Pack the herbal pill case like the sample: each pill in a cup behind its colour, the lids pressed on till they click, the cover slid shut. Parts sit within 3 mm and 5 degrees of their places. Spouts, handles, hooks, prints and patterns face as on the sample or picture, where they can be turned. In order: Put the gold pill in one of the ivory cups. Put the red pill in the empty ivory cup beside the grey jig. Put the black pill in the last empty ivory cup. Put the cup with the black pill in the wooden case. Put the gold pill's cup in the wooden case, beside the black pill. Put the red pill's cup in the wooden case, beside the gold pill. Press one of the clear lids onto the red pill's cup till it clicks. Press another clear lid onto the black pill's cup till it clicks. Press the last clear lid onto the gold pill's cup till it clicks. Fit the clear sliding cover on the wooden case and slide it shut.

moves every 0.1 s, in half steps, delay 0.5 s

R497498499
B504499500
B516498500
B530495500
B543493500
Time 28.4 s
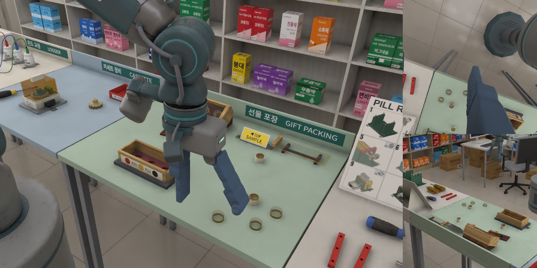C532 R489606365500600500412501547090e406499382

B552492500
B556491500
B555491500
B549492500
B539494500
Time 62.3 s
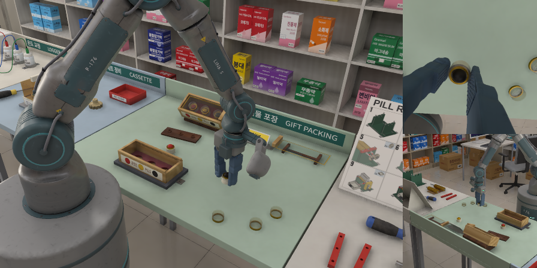C532 R519671456500600500568500427033e464529440

R421492539501464502500
R422492541503466501500
R422490541503472501500
R425490539501478502500
R441494530501486502500
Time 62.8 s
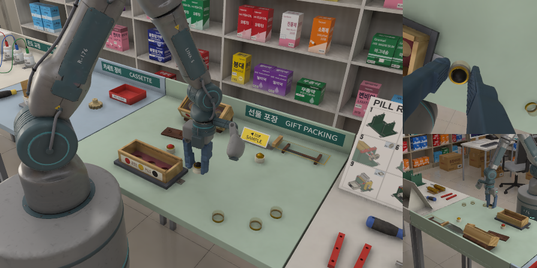C532 R496669469501600500590499456033e453523446

R460496519
R482496510
hold
hold
hold
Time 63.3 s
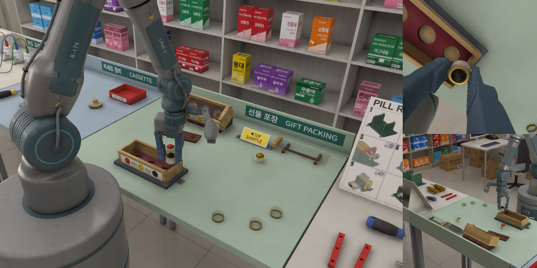C532 R475668480501600500599499484033e441519451

hold
hold
R499512498496500500500
R499526498491500500500
R501536497487498501500
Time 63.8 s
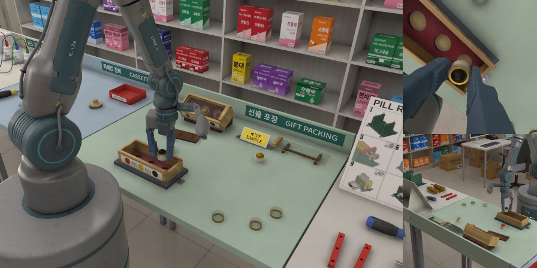C532 R470667483500600500599500486033e438519452

R500538496487498501500
R500534496489500500500
R498526496491500500500
R497516497
R497508499
R500504500502500499500
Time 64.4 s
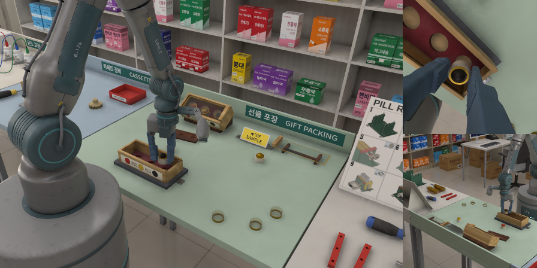C532 R470673482499600494599500486033e442522457

R498504501506500499500
R497504499514500498500
R497502499523500497500
hold
R499500498504500498510
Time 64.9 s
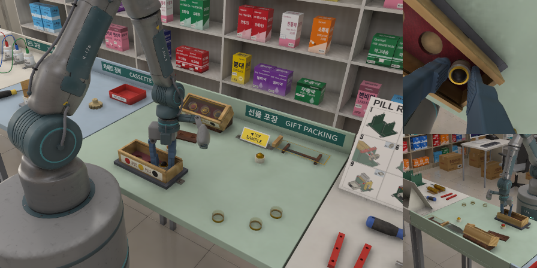C532 R470679482499599488599499487033e447527464

R500498500500500500503
hold
R499498498
R499498498
hold
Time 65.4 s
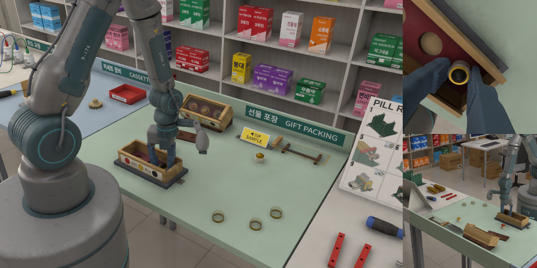C532 R470680482500600500599499487033e448526461

hold
hold
hold
R497482499
R499462498
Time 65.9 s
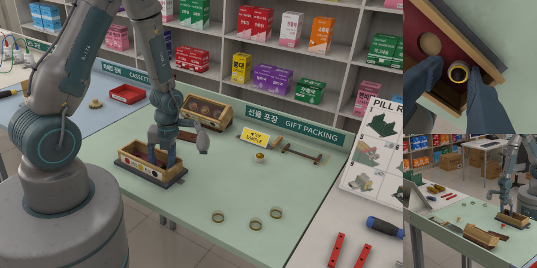C532 R471681482500600500599500487043e448526461

R499438498
R503422501500500500506
R516418506500496500500
R531426511500490500500
R548444516500478500500
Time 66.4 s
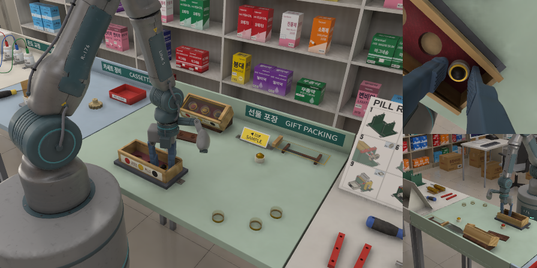C532 R471678482500600500599500487036e447526460

R561462519500470500500
R563480520500466500500
R561492519500464500500
R558496518500462500500
R556498517500464500500
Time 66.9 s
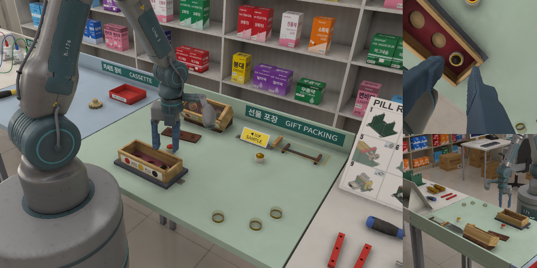C532 R476659484501600500600499492042e435517448

R556498517502464499500
R556498519501464497500
R556498517501464497500
R556498519502464499500
R556498519500464500500
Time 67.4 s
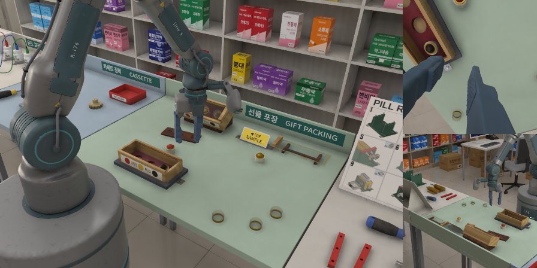C532 R493655489500600500597500526042e442520450

R556498519499464498500
R556498517501464497500
R556498517502464499500
R556498519502464499500
R556498519502462499500
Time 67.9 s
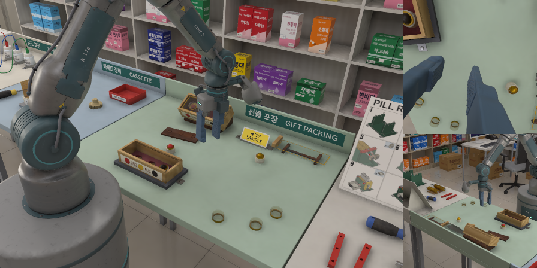C532 R509655495500600500582500557042e451525454

R556496517502462499500
R557498516502464499500
R558506518501466497500
R559514520499466498500
R556530519500474500500
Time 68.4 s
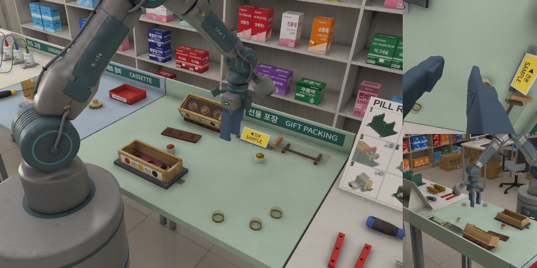C532 R525655500499600500557500582042e461533458

R551546517502484499500
R535560511501492497500
R520566506
R508556503
R503538501
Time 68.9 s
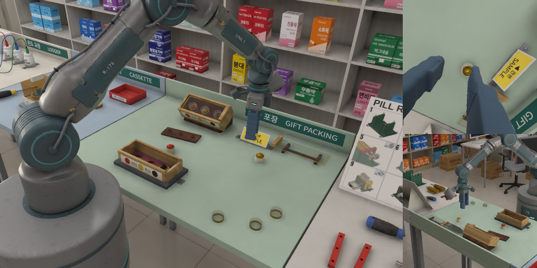C532 R541658506499600500527500596042e471543462

R499516498
hold
hold
hold
R496506500
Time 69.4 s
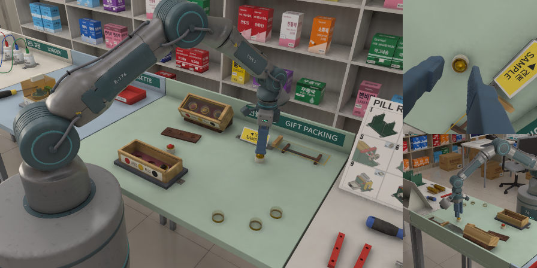C532 R549674508500600500521500598042e480557466

R496516500
R496524500
R497526499
R497524499
R497516499
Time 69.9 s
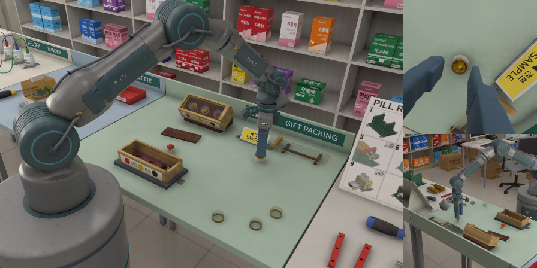C532 R549675508500600500522500598042e481558467

R497506497
R495500493
hold
hold
hold
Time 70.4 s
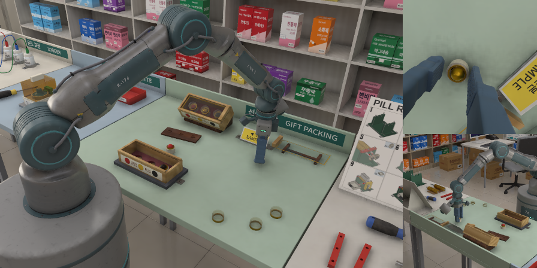C532 R549682508500600500522500598042e483562468

R498496501500500500485
hold
hold
hold
hold
hold
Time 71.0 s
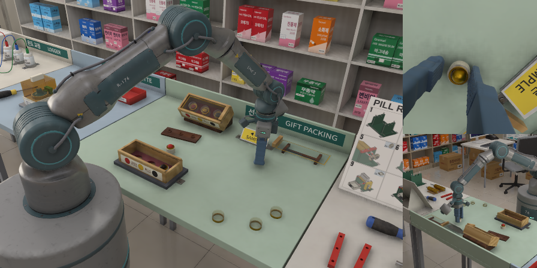C532 R549683508500600500522500598042e483562468

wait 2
R497482497
R492462497500498500500
R474444496500494500500
R454438494500488500500
R435444491500480500500
R422456491501474502500
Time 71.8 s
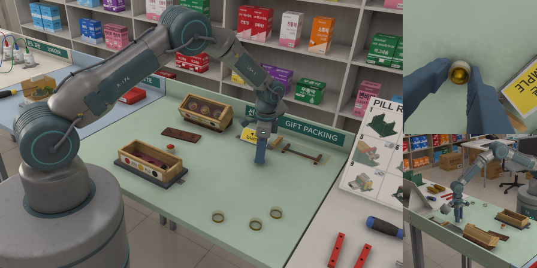C532 R549683508500600500522500598032e483562468

R413470490499468503500
R407478488498464501500
R404486485500464500500
R402488486501464502500
R404492485499464503500
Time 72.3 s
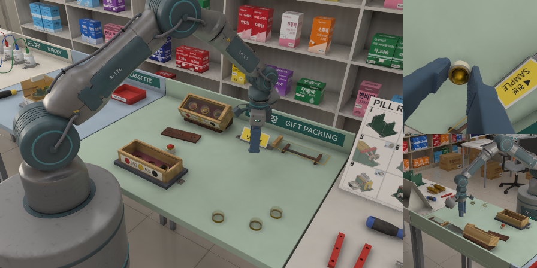C532 R540670506500600500512500599032e475549465

R405496487499464503500
R403498488501464502500
R402496486500464500500
R402496486498464501500
R403498488499464503500
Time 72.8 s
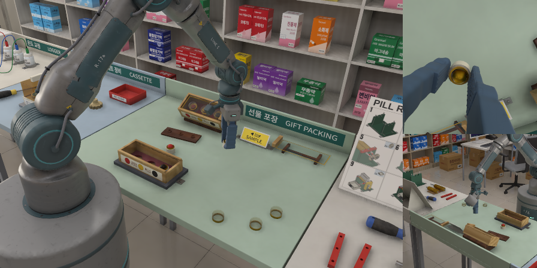C532 R515665503501600501480499598032e461535462

R405498487501464502500
R405498487501464502500
R407498486501466502500
R409500487499470503500
R416502489498478501500
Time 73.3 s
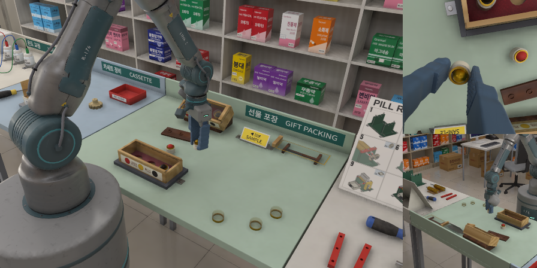C532 R489665499501600500447500585032e447525459

R424504490500486500500
R440506492501492502500
R459506492
R481504495
hold
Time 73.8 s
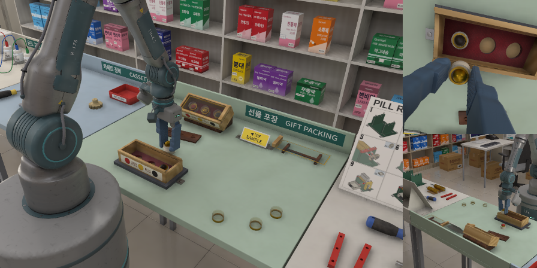C532 R464666496500600500423500563032e434520457

hold
hold
hold
hold
hold
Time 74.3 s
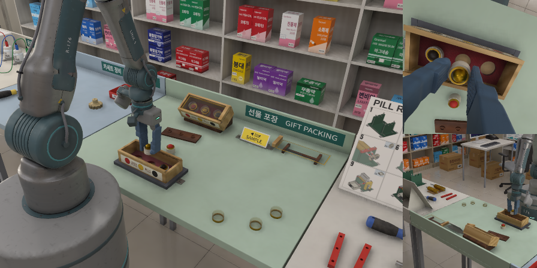C532 R451667494500600500418500557032e429518458

R501498497
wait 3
R497512499498498501500
R497526499495498502500
R498536501492500506500
R497538499488500507500
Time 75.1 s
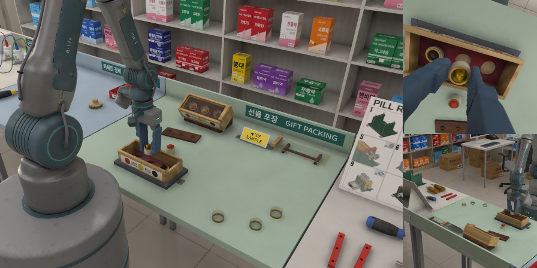C532 R451668494499600500418500558032e429518458

R498534495490500507500
R498524495495500504500
R498514496
R500508500500500500500
R500504500502500499500
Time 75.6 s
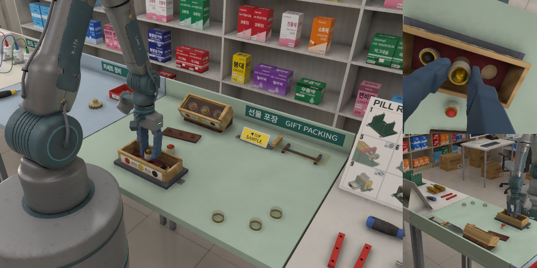C532 R450674494496600495418500557032e432522464

R500504500505500496500
R499504498511500491500
R497504499517500488500
R497504499514500492500
R497504499505500498510
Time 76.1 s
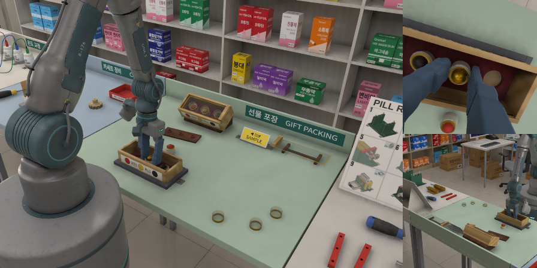C532 R450680494494599491418500557032e437527470

R497502499500500500504
hold
hold
hold
hold
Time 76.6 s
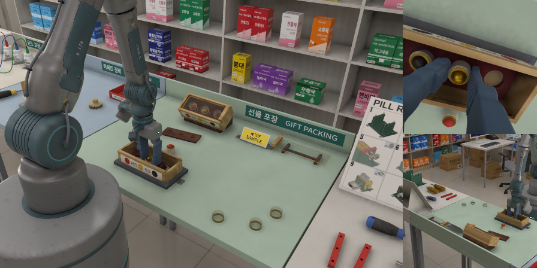C532 R451680494501600501418500557032e435525469

hold
hold
hold
R497496499493500505500
R499496498487500510500
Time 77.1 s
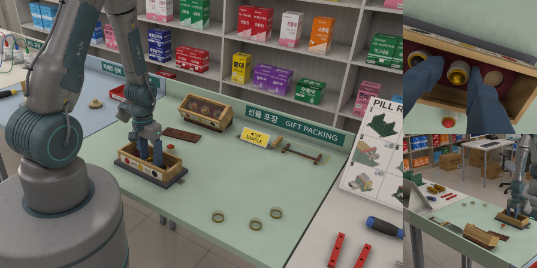C532 R450681494501600500418500557037e435526469

R500496500483500512500
R500496500483500512500
R500498500490500507500
hold
hold
R499498498500500500491
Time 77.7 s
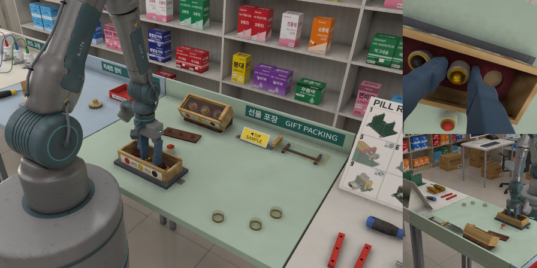C532 R450680494496600494418500557037e436526470

hold
hold
hold
hold
R499498498500500500495
hold
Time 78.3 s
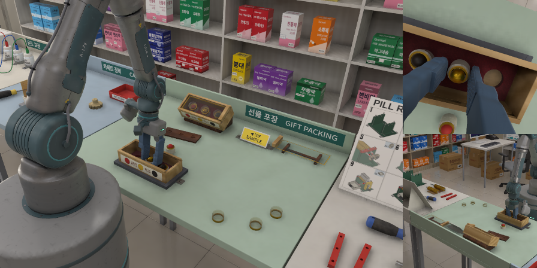C532 R450680494492599487418500557037e437528472

hold
R500498500
R500498500502500499500
R500498500505500498500
R499498498510500493500
R499498498513500490500
R498498496515500489500
R498498496517500488500
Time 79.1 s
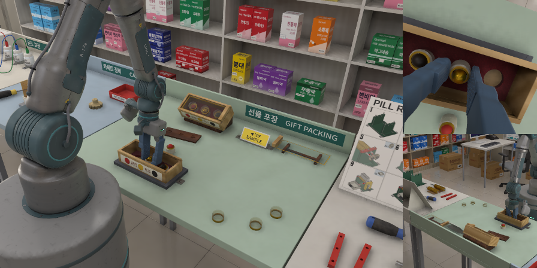C532 R451680494492599487418500557032e438528472

R499500498517500488500
R499500498511500491500
R499498498503500497510
R497496499500500500504
hold
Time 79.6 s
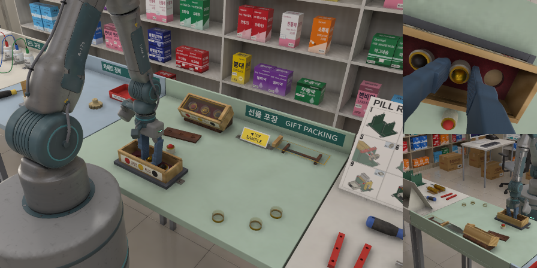C532 R451680494498600497418500557032e436526470

R497498499
hold
hold
hold
hold
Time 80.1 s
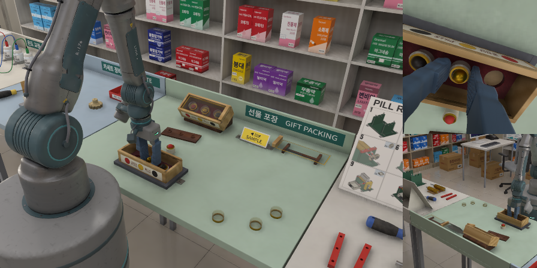C532 R451680494504600505418500557034e435525468

hold
R499482498
R500462500500500500506
R501438502
R506426508500496500500
R522436534498486501500
R536458563495476502500
R549486581495468502500
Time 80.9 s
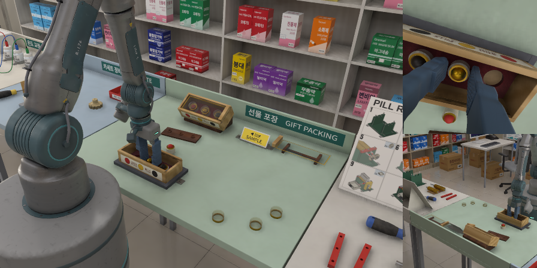C532 R450679494503600505418500557036e434524467

R549508581495466502500
R539532564496470502500
R526550543499476503500
R511550521501486502500
R505536507500494500500
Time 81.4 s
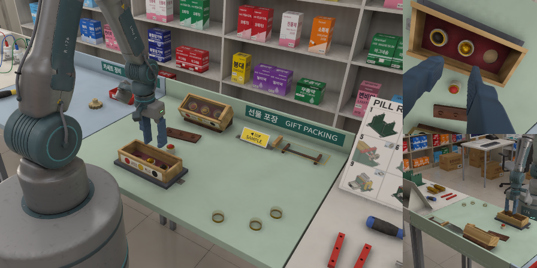C532 R455663502503600503413501548042e428518458

R499518498
R499504498502500499500
R499498498
hold
R499500498
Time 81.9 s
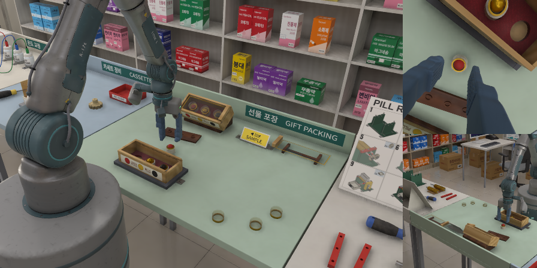C532 R464671517500600500403500526042e437529473

R499508498
R499516498
R501524497
R501528497
R500524500
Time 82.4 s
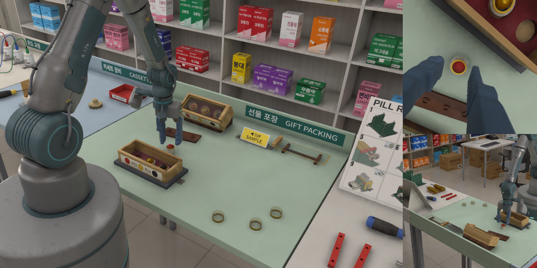C532 R464675517500600500403500525042e438530474

R499518498
R501508497
R503500497
hold
hold
